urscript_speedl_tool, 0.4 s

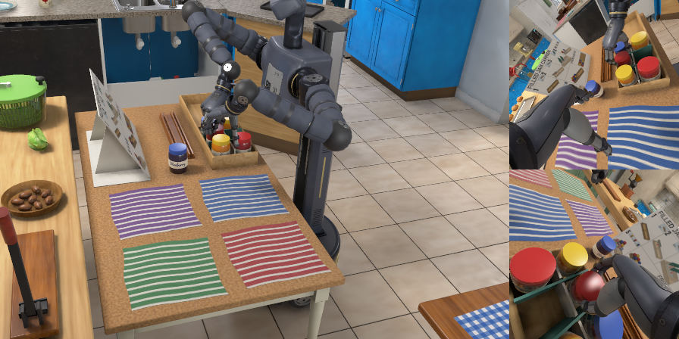R -98 930 1813, 0 100 0, -59 0 -81, 58, tips 15 11 124, 24 84 126, 6 84 125, -11 43 56, -22 42 50. L -54 822 1545, 0 100 0, 70 0 -71, 96, tips 15 12 123, 21 -106 124, 4 -106 125, -13 -107 122, -28 -104 102. Base. Camera 1035, 3 52 85, 100 -5 0

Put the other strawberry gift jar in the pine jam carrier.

speedl(in_tool([0.000, 0.002, 0.011, 0.00, 0.00, 0.00]), a=5) # right
rq_move(139) # right
set_thumb([-0.005, -0.030, 0.007]) # right
set_index([0.001, 0.017, 0.001]) # right
set_middle([0.000, 0.015, 0.003]) # right
set_ring([0.000, 0.000, 0.000]) # right
set_little([0.000, 0.000, 0.000]) # right
speedl(in_tool([0.000, 0.000, 0.000, 0.00, 0.00, 0.00]), a=5) # left
rq_move(0) # left
set_thumb([0.000, 0.000, 0.000]) # left
set_index([0.000, 0.000, 0.000]) # left
set_middle([0.000, 0.000, 0.000]) # left
set_ring([0.000, 0.000, 0.000]) # left
set_little([0.000, 0.000, 0.000]) # left
set_base([0.000, 0.000, 0.000])
